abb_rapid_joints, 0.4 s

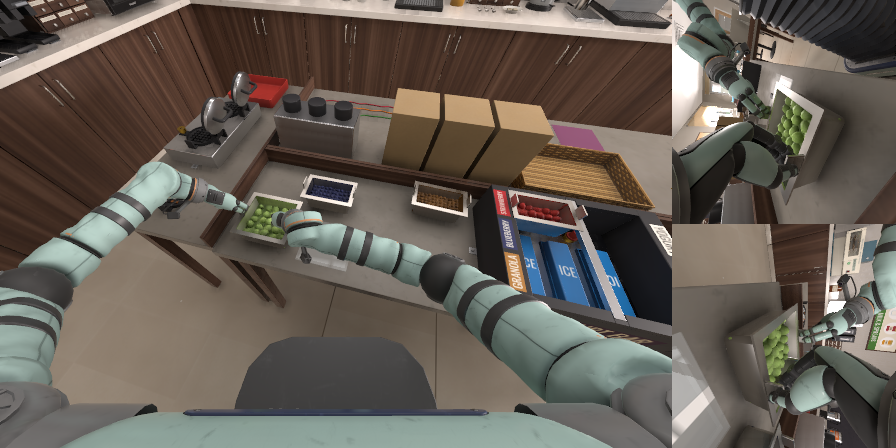R joints 51 5 -60 83 23 -68 12, 499 131 70, 62 -17 -76, 26 96 -1, 0, tips 13 32 104, 18 42 106, 4 43 105. L joints 38 55 -34 75 126 -73 -92, 543 290 71, 48 -13 -87, 26 96 0, 0, tips 14 -35 104, 22 -46 105, 7 -46 105. Torso joints 264. Base. Head 0 50. Camera 123 2 607, 56 0 -83, 0 -100 0
T_ROB_R: MoveAbsJ [51.0,5.1,-59.8,83.0,23.3,-68.0,12.0], vmax, fine, tool0;
T_ROB_R: g_MoveTo 0.0;
T_ROB_R: Set_thumb [13.4,32.4,104.3];
T_ROB_R: Set_index [17.9,42.4,105.6];
T_ROB_R: Set_middle [3.9,43.1,105.1];
T_ROB_L: MoveAbsJ [38.5,55.2,-33.8,75.2,126.0,-72.5,-92.2], vmax, fine, tool0;
T_ROB_L: g_MoveTo 0.0;
T_ROB_L: Set_thumb [14.0,-35.4,103.5];
T_ROB_L: Set_index [21.6,-45.8,105.3];
T_ROB_L: Set_middle [7.2,-45.9,104.5];
Set_torso [263.8];
Set_base [0.0,0.0,0.0];
Set_head [0.0,50.1];

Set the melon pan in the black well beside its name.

T_ROB_R: MoveAbsJ [53.1,5.4,-55.6,89.4,29.7,-77.3,11.7], vmax, fine, tool0;
T_ROB_R: Set_thumb [17.5,63.7,86.5];
T_ROB_R: Set_index [14.8,19.3,92.7];
T_ROB_R: Set_middle [4.2,32.0,98.5];
T_ROB_L: MoveAbsJ [40.6,59.9,-32.9,81.2,128.1,-74.6,-85.5], vmax, fine, tool0;
T_ROB_L: Set_thumb [17.1,-63.1,87.2];
T_ROB_L: Set_index [16.1,-29.7,97.4];
T_ROB_L: Set_middle [3.6,-31.4,96.0];
Set_base [0.0,-0.1,0.0];
Set_head [-0.1,50.0];
